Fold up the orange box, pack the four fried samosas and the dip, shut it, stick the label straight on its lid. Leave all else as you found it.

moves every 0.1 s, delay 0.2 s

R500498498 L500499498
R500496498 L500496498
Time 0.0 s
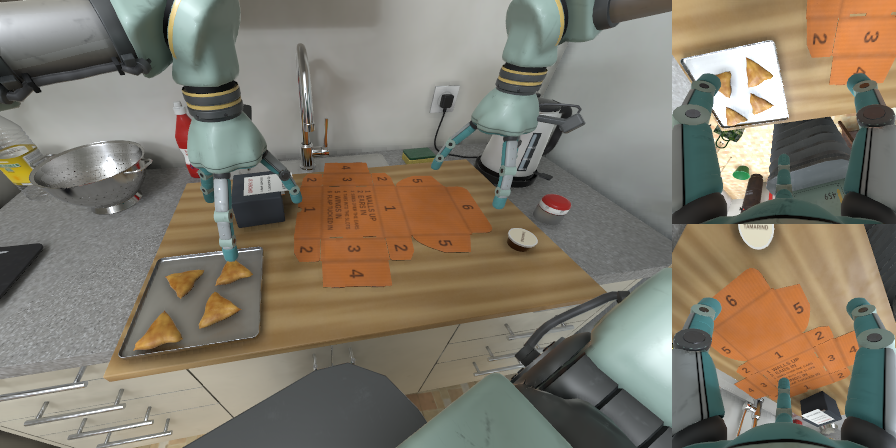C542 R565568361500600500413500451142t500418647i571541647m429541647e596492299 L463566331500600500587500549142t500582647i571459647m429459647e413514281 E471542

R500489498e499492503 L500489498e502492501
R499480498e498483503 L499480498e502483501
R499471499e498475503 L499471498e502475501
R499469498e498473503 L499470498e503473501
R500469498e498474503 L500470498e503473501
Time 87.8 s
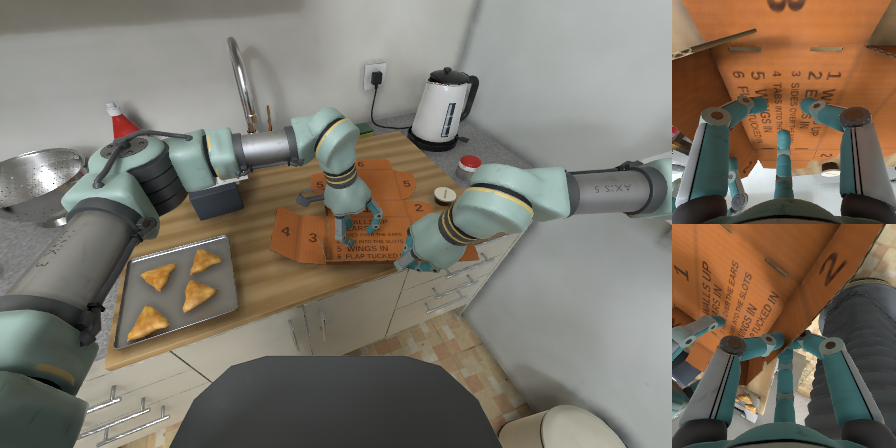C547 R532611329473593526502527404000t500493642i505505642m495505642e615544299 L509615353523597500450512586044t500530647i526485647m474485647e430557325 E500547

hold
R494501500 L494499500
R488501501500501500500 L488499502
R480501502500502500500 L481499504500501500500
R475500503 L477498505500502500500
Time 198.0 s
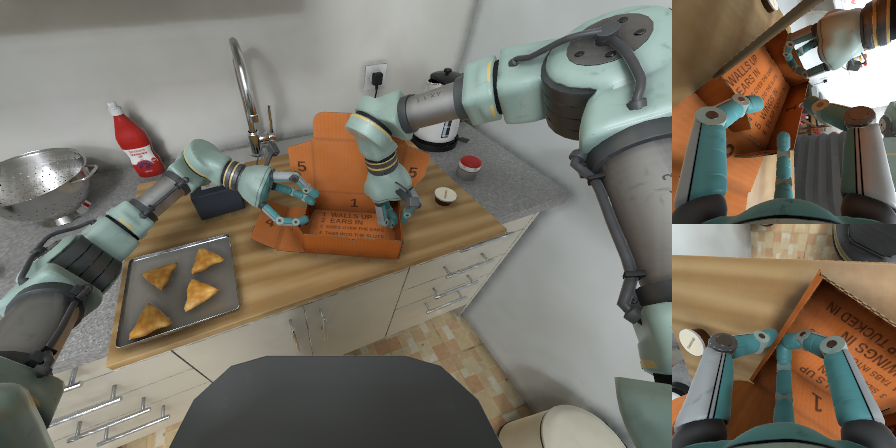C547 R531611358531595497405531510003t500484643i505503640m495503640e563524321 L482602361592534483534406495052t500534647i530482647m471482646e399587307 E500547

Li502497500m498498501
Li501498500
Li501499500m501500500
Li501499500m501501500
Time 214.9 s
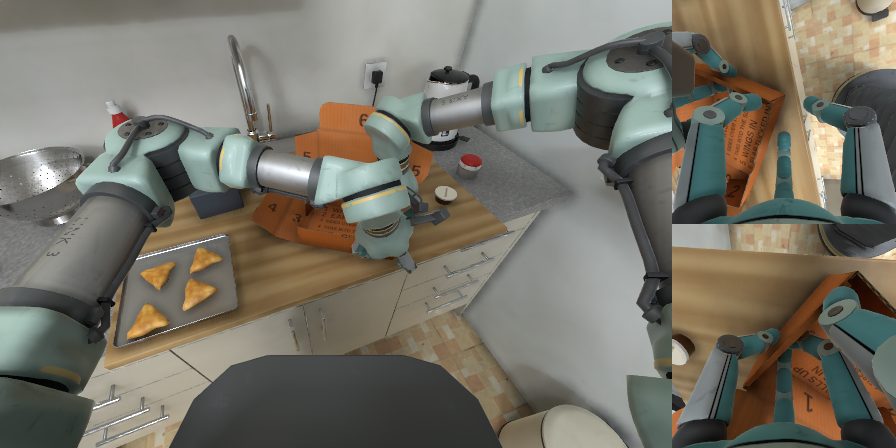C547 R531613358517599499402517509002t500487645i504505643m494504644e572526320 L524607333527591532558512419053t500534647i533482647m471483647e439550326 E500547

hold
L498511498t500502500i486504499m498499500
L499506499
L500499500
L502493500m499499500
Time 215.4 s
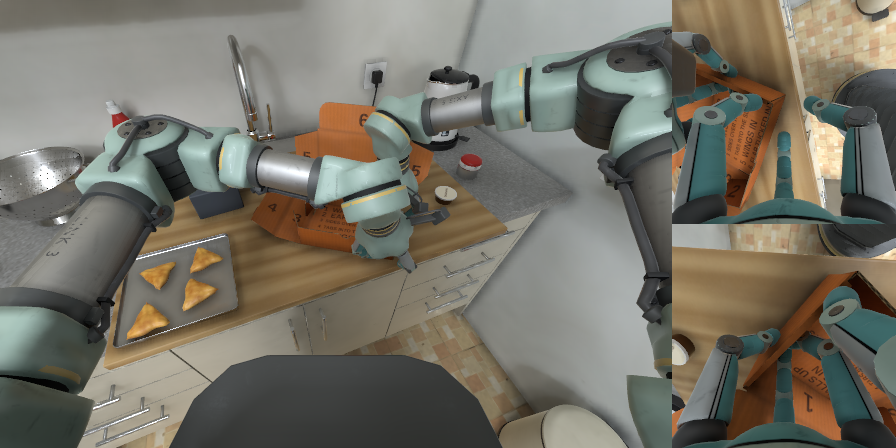C547 R531613358517599499402517509002t500487645i504505643m494504644e572526320 L524607333526591532558512419054t500535647i532482647m470483647e439550326 E500547

L494486497i487503498
L480478491i491502498
L462474494497501503500i502499499
L447477503495502506500i510497501
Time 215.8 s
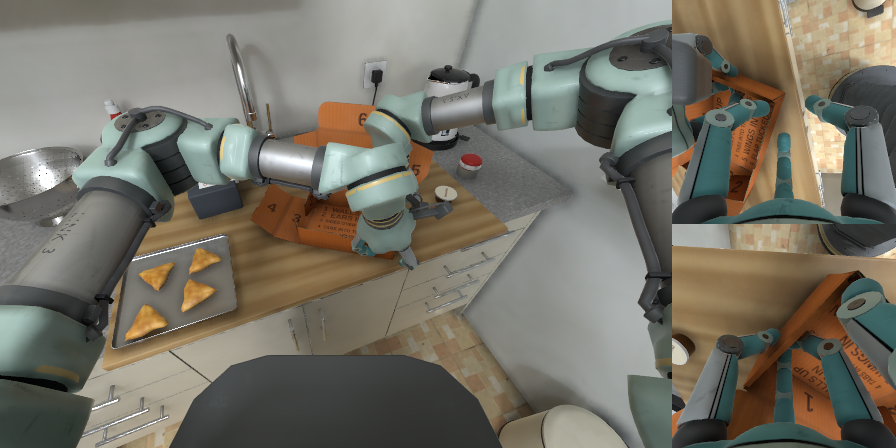C547 R530613357517599499402517510002t500487645i504505643m494504644e572526319 L523604332524593529558510419048t500536647i520485646m469482647e440547325 E500547

L439483516492503509500i512497501e450484491
L436489526490504511500e455489490
R500500500500499499500 L437493532489504511500
R502501501500497500500 L439496534489505512500
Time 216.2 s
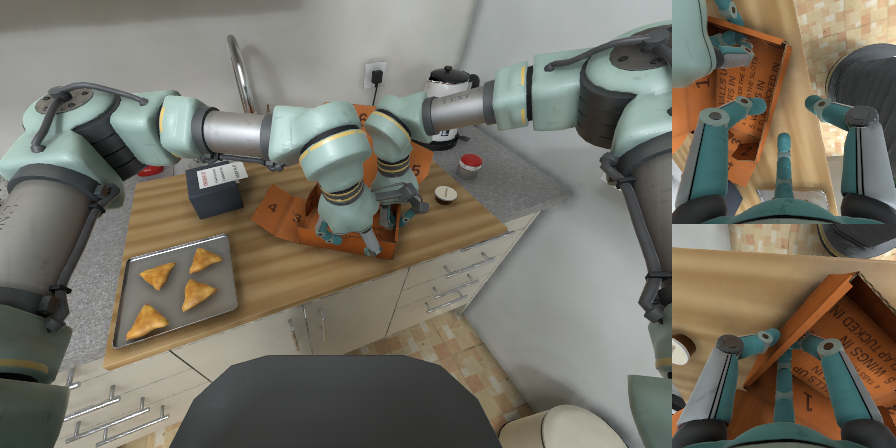C547 R531613357517599499402517510002t500487645i504505643m494504644e573526319 L504597335517596522555509417053t500536647i528483647m469482647e426541324 E500547

R504501502500495500500 L443499536490505511500
R507500502500493500500 L449503538491504511500
R508499503500491499500 L457508537492503509500
R509499504500490499500 L467511534494503507500
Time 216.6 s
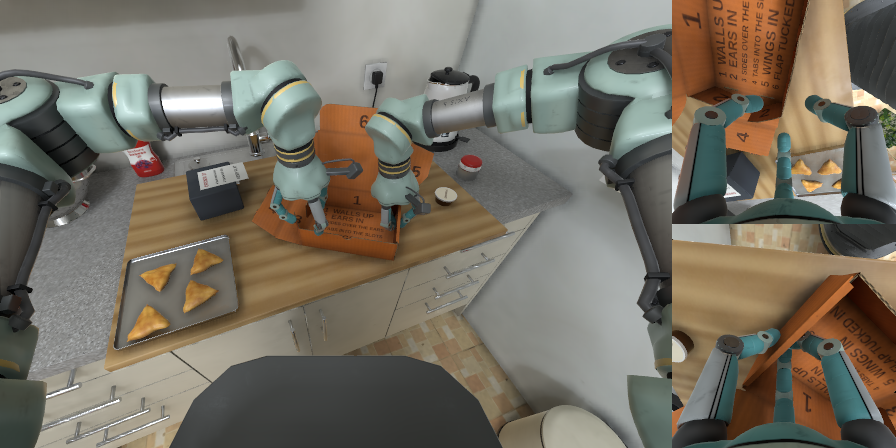C547 R532614358517599499402517506002t500487645i504505643m494504644e573527319 L482597347505600508549504413055t500536647i531482647m469482647e414537320 E500547

R507499504500492499500 L478509525497502504500
R505499502500494500500 L489505513
R503499500
R502499498500498500500
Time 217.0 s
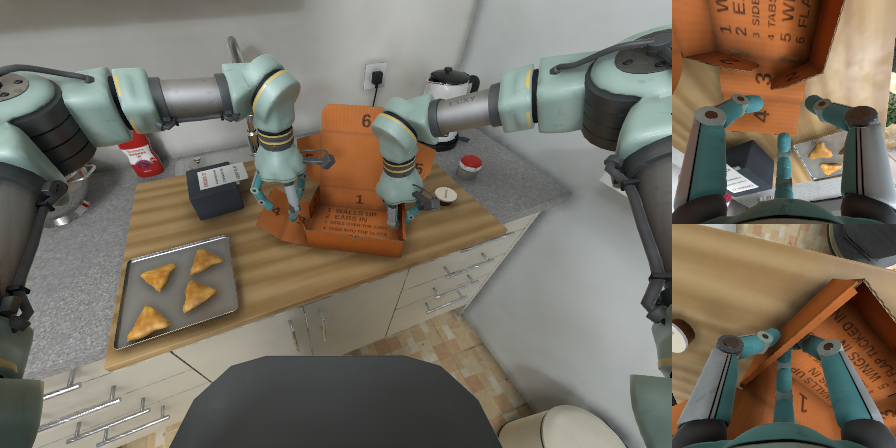C547 R534614360517599501402517495002t500487645i504505643m494504644e574526318 L470600359497600500546501411055t500536647i531482647m469482647e413536319 E500547

hold
L500499499500500501500
L500499499
hold
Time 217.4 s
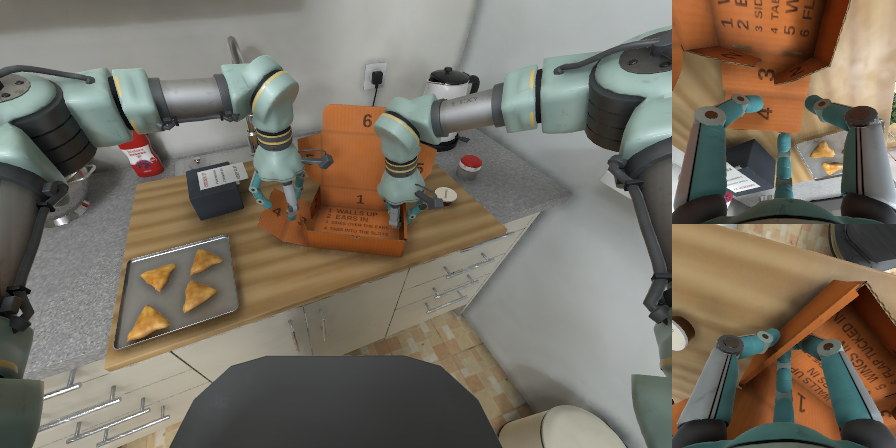C547 R535614360517599501402517492002t500487645i504505643m494503644e575526318 L470600359497600501546502411055t500536647i531482647m469482647e413536319 E500547

R500499499500499499500
R500499499500497499500
R500499499500495499500
R500499498500494500500
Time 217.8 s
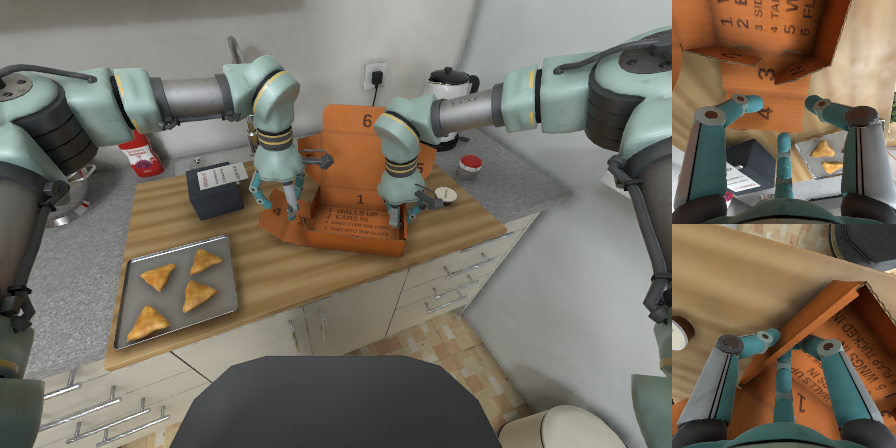C547 R535614360517599501402517492002t500487645i504505643m494503644e575526318 L469601359496600500546502411055t500536647i531482647m469482647e413536319 E500547

R500499498500494500500
R500499498500495500500
R500499499500496499500
hold
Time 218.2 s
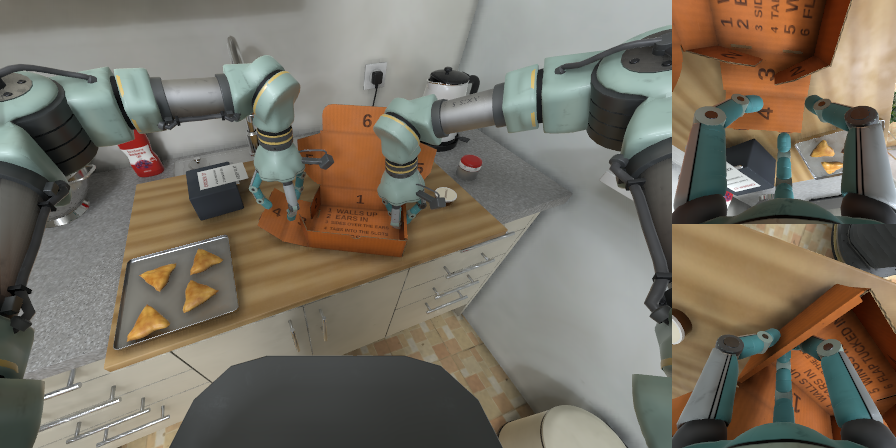C547 R535614360517599502403517485002t500487645i503506643m493503644e575526318 L470601359496600500546502411055t500536647i531482647m469482647e413535319 E500547

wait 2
Rt500513493i487490490m515492490
R500499498t500501500i499500500m501500500
Rt500498500i501501500m499501500
Rt500497500i503501500m498501500
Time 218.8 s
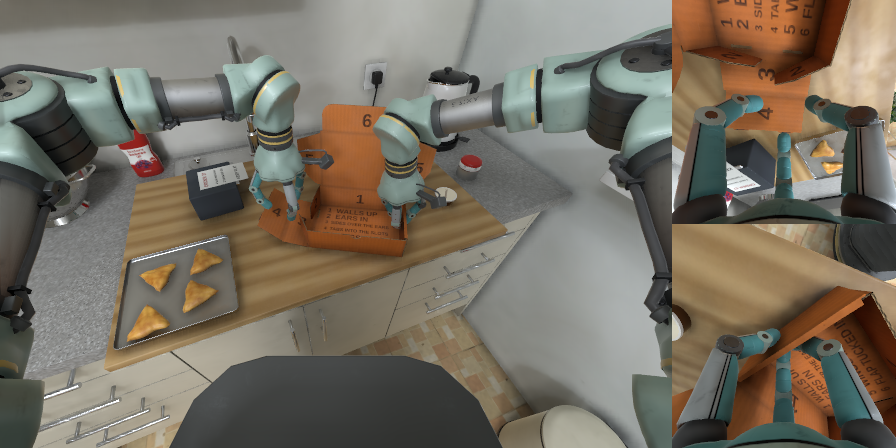C547 R535614360517598503403517482002t500487645i503506643m493503644e575526318 L470601359496600500546502411055t500536647i531482647m469482647e414535319 E500547

Rt500497499i503501499m498502499
Rt500492500i510504501m492505501
Rt500489500i516506502m489508501
Rt500491501i516506503m489507502
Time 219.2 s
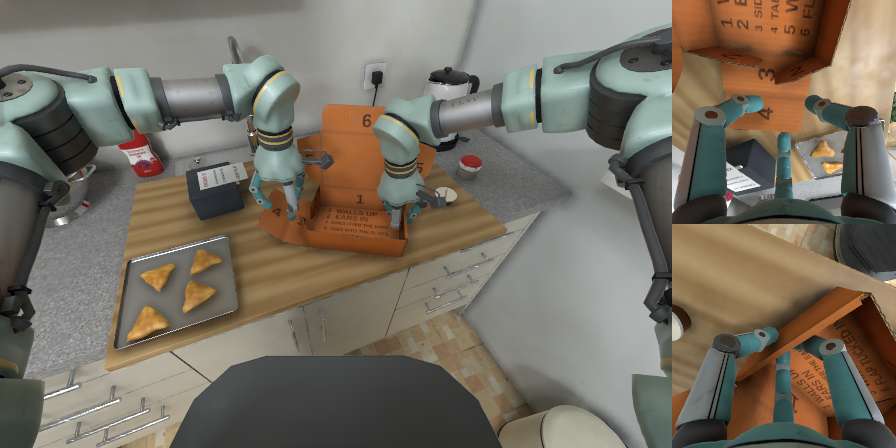C547 R535614360517598503403518482008t500483646i505507643m491504644e575526318 L470601359496600500546502411055t500536647i531482647m469482647e413536319 E500547

Rt500497500i510503502
Rt500500501m496503501
Ri502500501
hold
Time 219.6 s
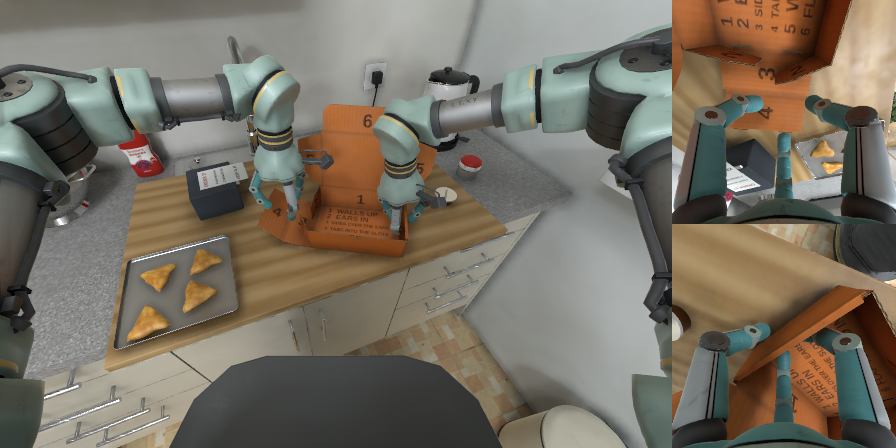C547 R535614360517598503403518482033t500473646i520513646m480511646e575526318 L470601359496600500546502411055t500536647i531482647m469482647e413535319 E500547

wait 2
R500487498500508506500t500496500i504502500m496502500
R499475497500517512500
R502465495500524516500
R505466492500525517500 L501499499
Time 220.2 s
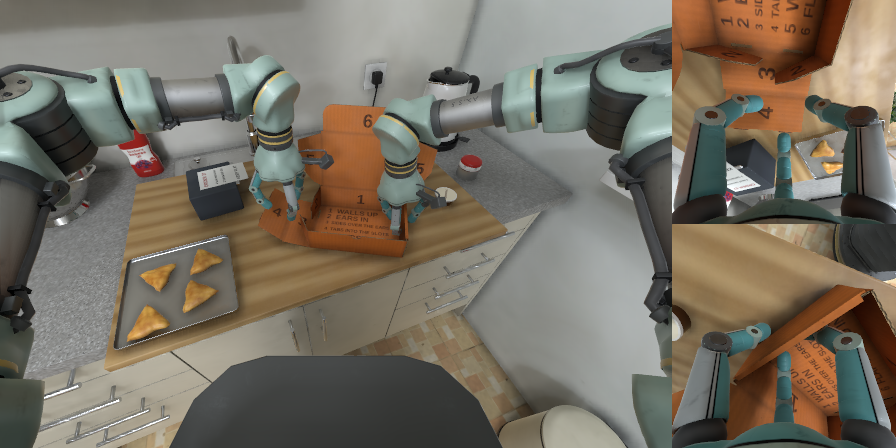C547 R535614359516599502403516484036t500473647i522514647m478513646e576526318 L470601359496600500546502411055t500536647i531482647m469482647e414535319 E500547

R511477492501517521500i501500500 L501500503500501500500
R516490493502508524500 L500503507500503500500
R518501494502502523500 L500505510500504500500
R515505496502500519500 L501507511500504500500
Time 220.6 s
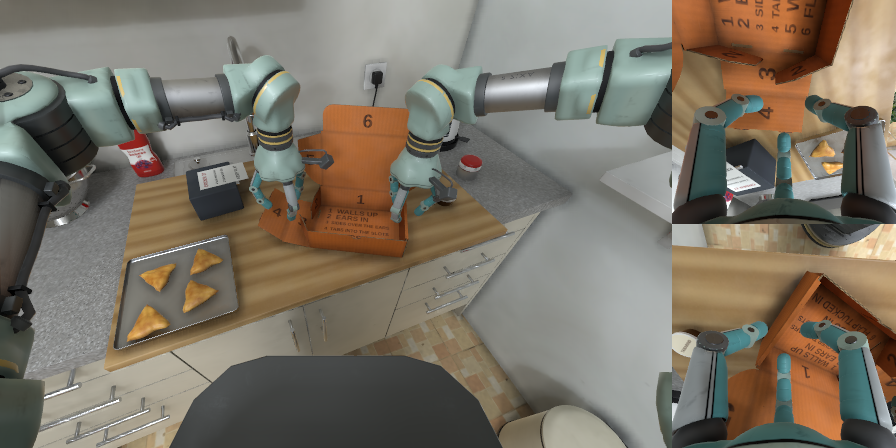C547 R535602358494600501401494512044t500470647i526515647m474515646e590524312 L470601360496600500546502411055t500536647i531482647m469482647e414536319 E500547

R508508497502500511500 L500509509500504500500
R502510498501500505500 L499511506501503500500
R498511498 L498512503501503500500
R498512498 L498511501501503499500
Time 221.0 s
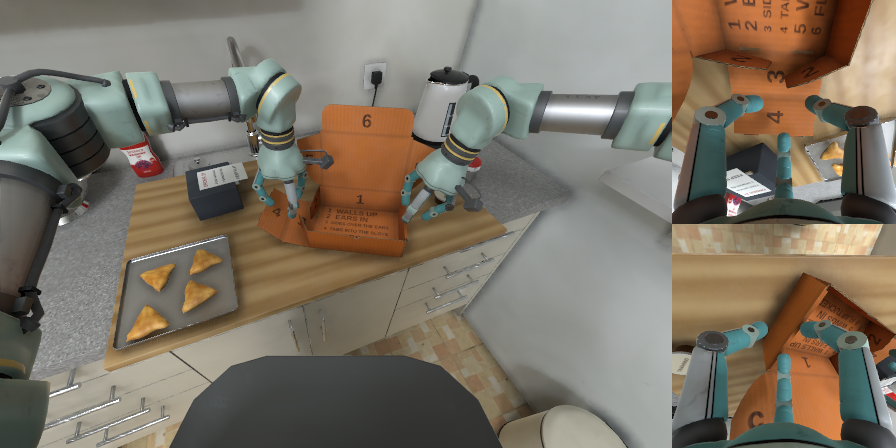C547 R540604357470595504406470514044t500470647i526515647m474515646e606533304 L469603364496600500541502409055t500536647i531482647m469482647e415537321 E500547

R499512499m500501501 L499508500500503499500
L501504500
Ri501500502 L510502499499500496500
L521502497499500493500
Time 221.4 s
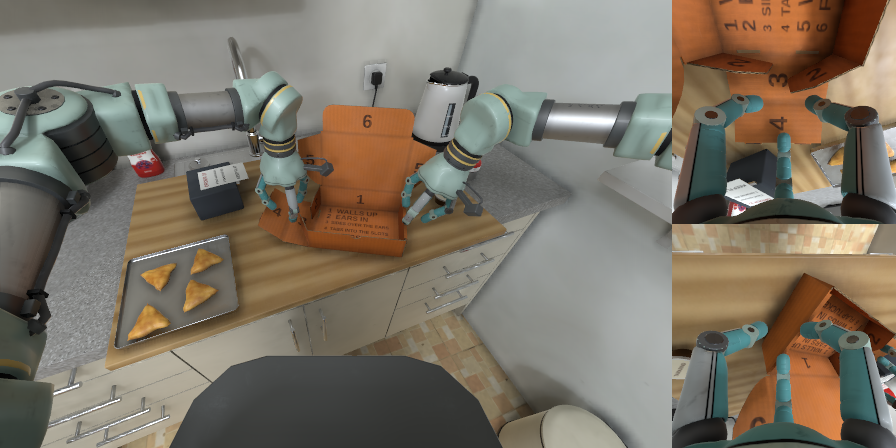C547 R540605357468595506406468513044t500470647i525515645m474514646e607535305 L470608365497600501538502407055t500536647i531482647m469482647e416540322 E500547

Rm500501502 L529502495499500490500
Ri500499503 L532502494499500489500
L531502492498500490500
Rm499501502 L528501490498500491500
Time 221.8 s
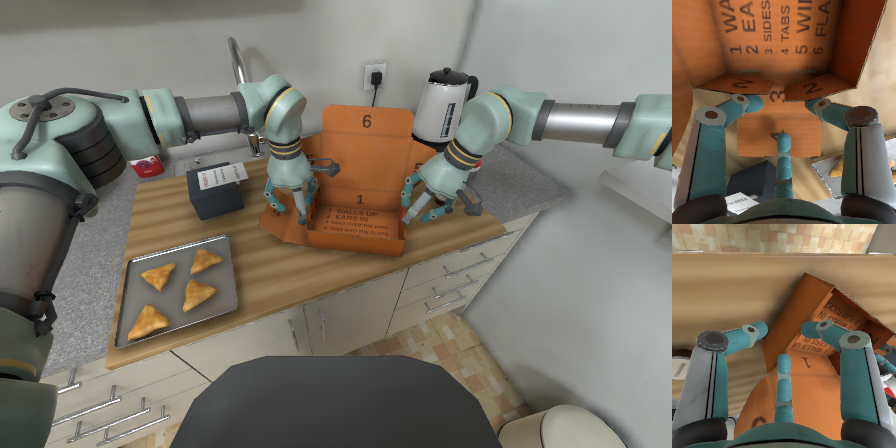C547 R540605358468594505406467513044t500470647i526515645m475515646e607535305 L476609365504600500537499407055t500536647i531482647m469482647e418543323 E500547

L523501489499500493500
L518500488500500495500
R498512498 L511500489t500501500
Rm498502502 L506499492
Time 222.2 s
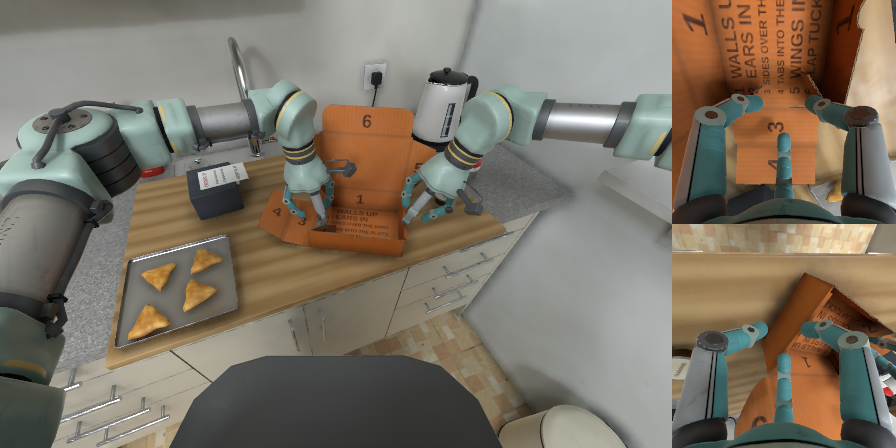C547 R540605358467594505407467513044t500470647i526515646m475515646e607535305 L487609361515599498537493407055t500535647i531482647m469482647e420547324 E500547

L502499496
Ri500499503 L499497499
L492483505
L482469510e491485496
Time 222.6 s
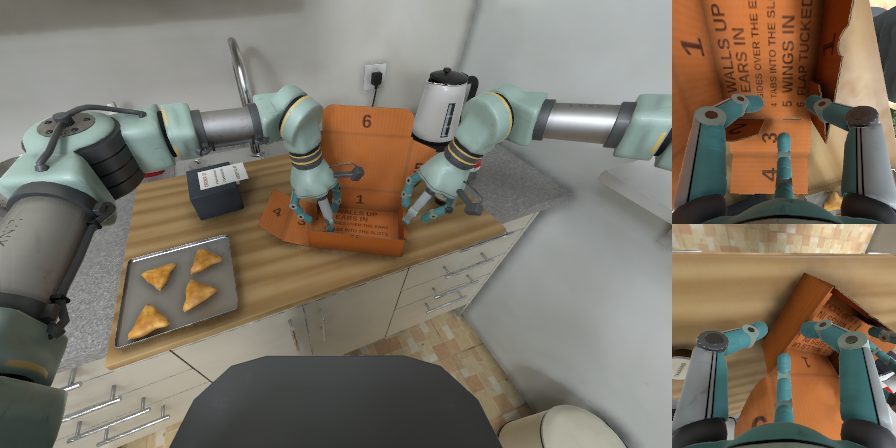C547 R540605358467594505407467513044t500470647i526515646m475515646e607535305 L490609358517599498537492407055t500536647i531482647m469482647e420548324 E500547

L462469512500499498500
L444480509499497497500
L430492507499494494500
Ri501498502 L427498505500492491500
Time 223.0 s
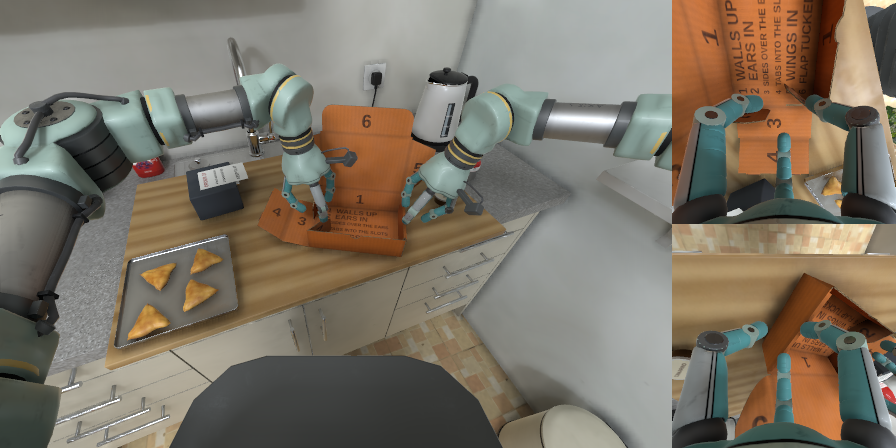C547 R540605358467594505407467513044t500470647i525516647m474515647e607535305 L485601361517598498537492407055t500536647i531482647m469482647e416543323 E500547

Rm498502501 L427505506500490490500
L431511507500489490500
Ri502499502 L445522510499490490500
L461531512500491491500
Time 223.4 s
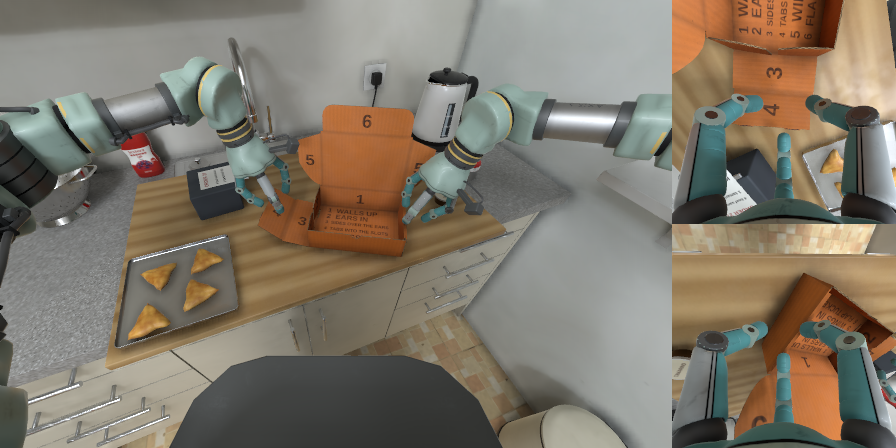C547 R540605358467594505407467513043t500470647i525515647m474514647e607535305 L460600364527596500544488411055t500536647i531482647m469482647e395546313 E500547

Rm499503501 L481535512500493493500
Ri503500502m499504501 L495530510500494495500
L502519506500497497500
Ri503500501
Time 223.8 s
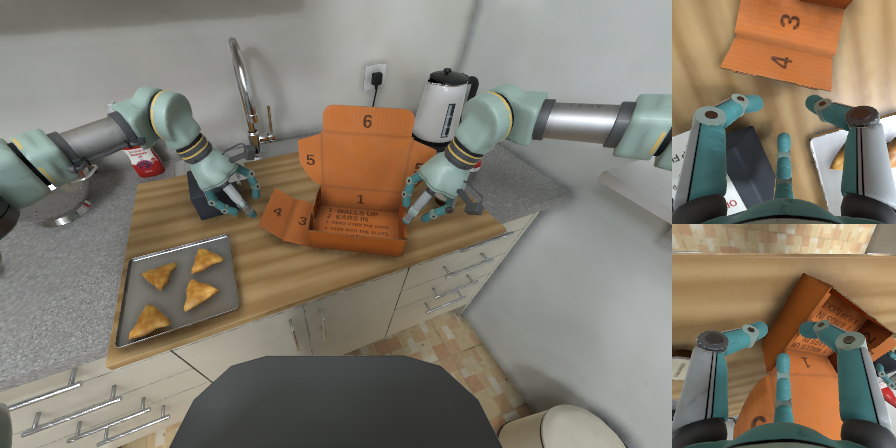C547 R540605358467594505407467514043t500470647i525514647m474514647e608535305 L444609368538592504553482417055t500536647i531482647m469482647e385554306 E500547

Rm498504501
hold
hold
hold
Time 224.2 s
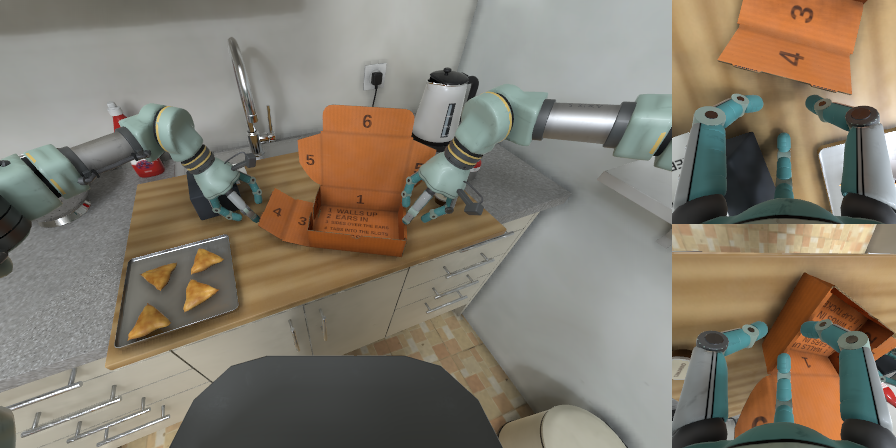C547 R540605358467594505407467514044t500470647i526515646m475515646e607535305 L445614369540591505554480418055t500536647i531482647m469482647e385558306 E500547

L500500500
Ri502499503m497504502 L500500501
L500501502
hold
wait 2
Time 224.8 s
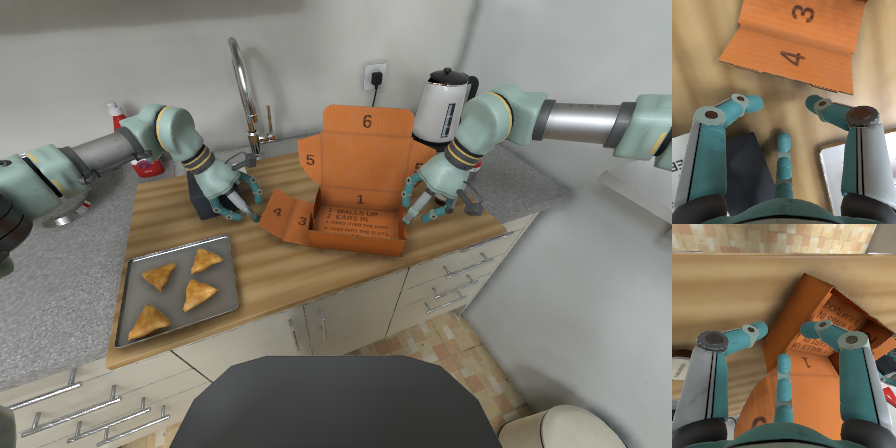C547 R540605358468594505407467514044t500470647i526515646m474515646e607535305 L445615370540591505554480418055t500536647i531482647m469482647e385558306 E500547

R498512499i503499503 L505499499500500498500
L509497499500500495500
R497512499m497505503 L515491499501501488500
L518485499502503481500
L522483498502506477500
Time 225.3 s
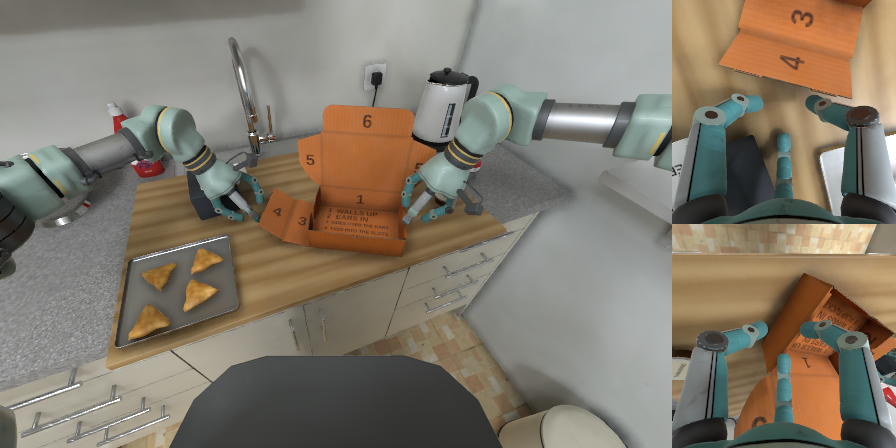C547 R540605358467594505407467514044t500470647i526515646m474515646e607535305 L447614369542590504554479418055t500536647i531482647m469482647e385559306 E500547

L525485499501509477500
L527486499500511480500
Ri503500503 L529486500500512484500
Rm496506502 L530484500500512489500
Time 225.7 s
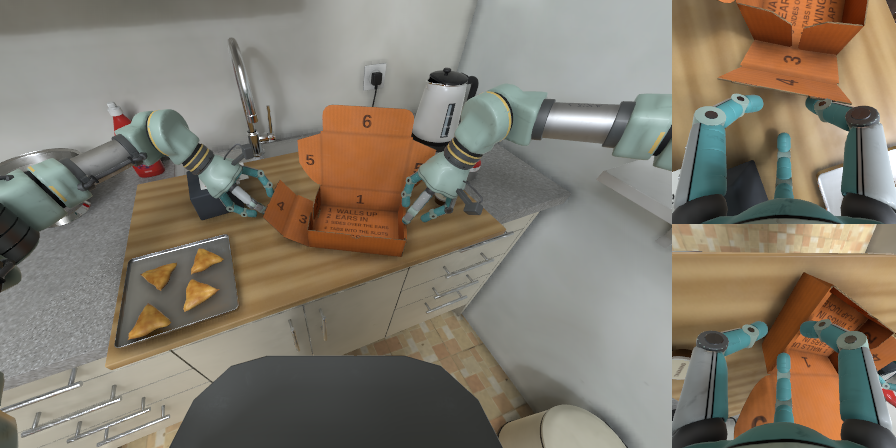C547 R540605358468594505407467514043t500470647i526514646m475514647e607535305 L455609369564577503542468415055t500536647i531482647m469482647e385564305 E500547

Ri503501503m496507502 L529485501500511492500
L520489501499507496500
L509495500
hold
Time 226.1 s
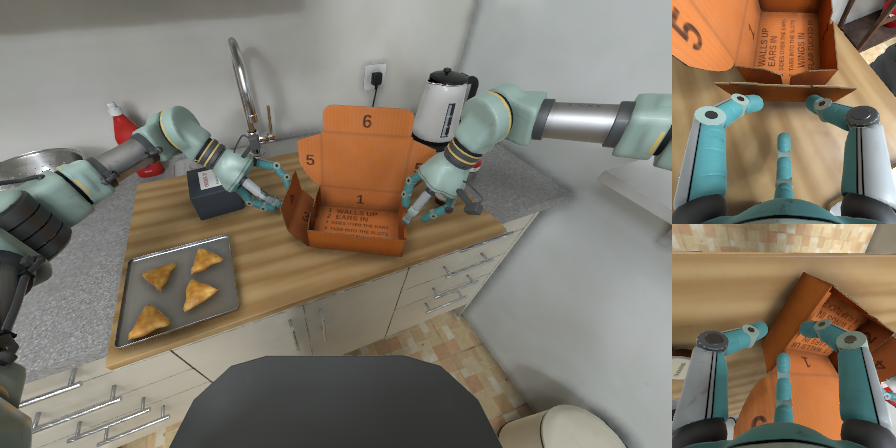C547 R540605358468594505407467514043t500470647i526514647m475514647e607535305 L466603369575566492523463410055t500536647i531482647m469482647e391566310 E500547

Lt500499500
Rm495507502
hold
hold
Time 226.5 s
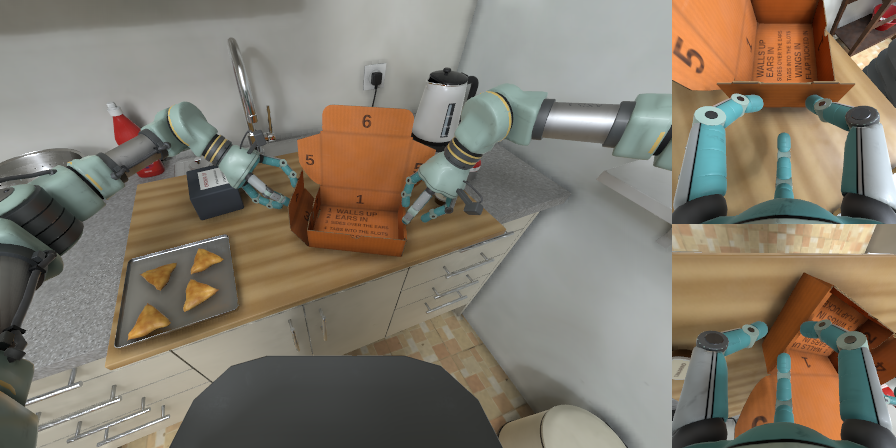C547 R540605358467594505407467514043t500470647i526515647m475515647e607535305 L468602369576565489520462410055t500536647i531482647m469482647e393566311 E500547

L499500500
L498500500t500501500
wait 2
Ri504501502
hold
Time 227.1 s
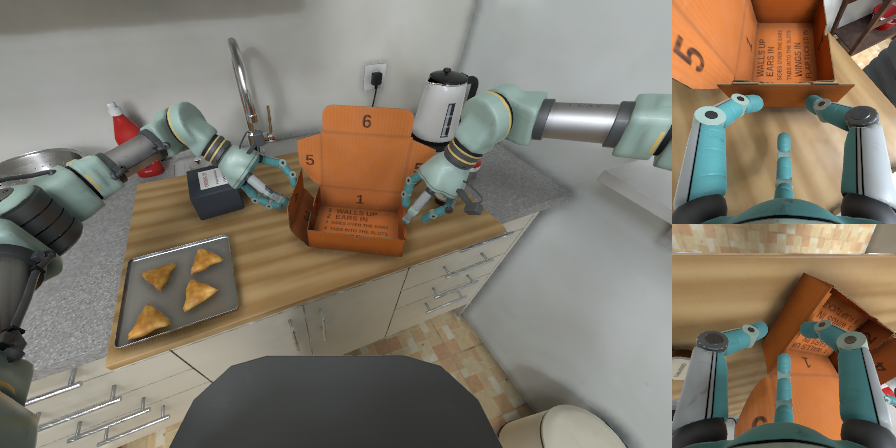C547 R540605358467594505407467514043t500470647i526515647m474515647e607535305 L468602369576565489520462410055t500536647i531482647m469482647e393566311 E500547

hold
L515496499501500502500
Rm494507502 L530492497501500506500
L540493496502500510500
Rm494508502 L539498495502500513500
L534504495502500516500
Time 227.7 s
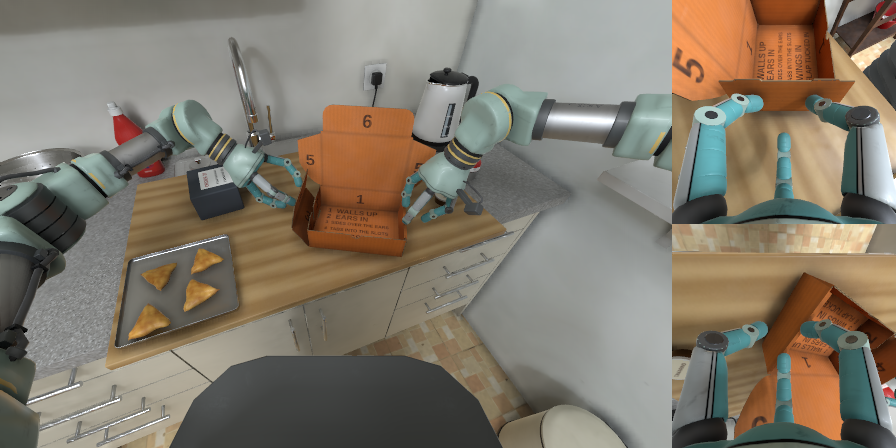C547 R540605358468594505407467514044t500470647i526515646m475514646e607535305 L473601368574567490521463409055t500536647i531482647m469482647e395565313 E500547

Ri504500503 L529507496502500519500
L523508496503500525500
L518507497504500527500
Rm494507503 L511504498503500520500i501500500
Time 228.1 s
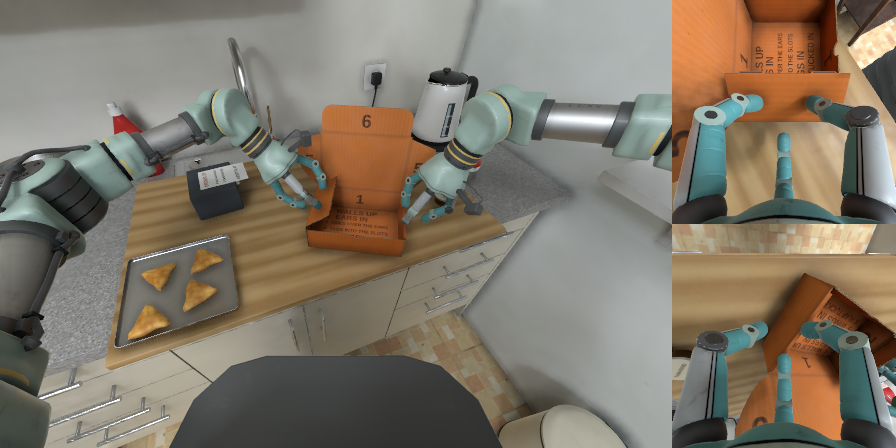C547 R540605358468594505407467514044t500470647i526516646m474515646e607535305 L485602367560580492527470409055t500536647i531482647m469482647e404559318 E500547

L504502500502500510500
L499501500
Ri505499503
hold
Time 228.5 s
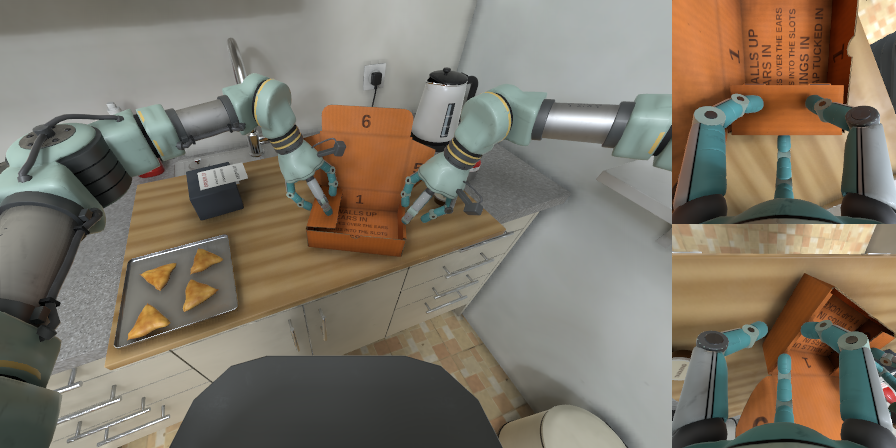C547 R540605358467594505407467514044t500470647i526516646m474516646e606535305 L489604366537593495534481408055t500536647i531482646m469482647e414550323 E500547

Li501499501
L499501500500500502500t500496500i497501501m504502500
L500504500501500513500t500488500i490505500m511506500
L501508499503500523500t500488500i489505500
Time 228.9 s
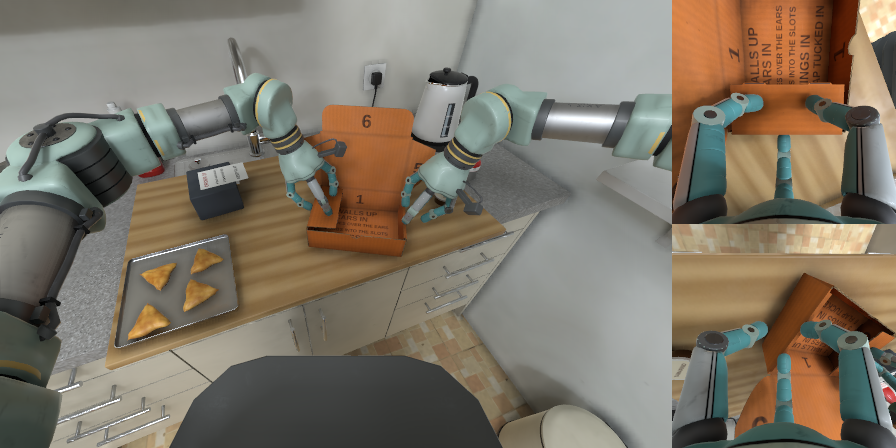C547 R540605358467594505407467514044t500470647i526515646m474515646e607535305 L489604366537593495534482408056t500536647i531483646m469482647e414550323 E500547

L502509499503500526500t500488500i488506500m499500500
L500509499503499523500t500488500i488506500
L499508500502499518500t500489500i488506499
L497506500502500516500t500492496i488506494m517510494
